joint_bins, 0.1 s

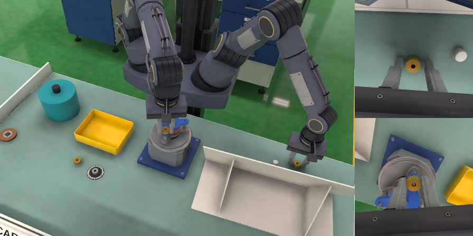R joints -51 55 -22 60 2 79 8, 488 112 176, 0 0 -100, 45 -89 0, 23. L joints 11 32 -51 99 20 44 -66, 326 533 16, 1 0 -100, 1 -100 0, 36. Torso joints 477. Base. Camera 1066 335 916, -64 -21 -74, -36 93 4

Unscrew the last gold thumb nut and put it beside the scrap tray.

133 127 138 128 120 128 90 0 128 128 128 128 128 128 128 83 128 128 128 128
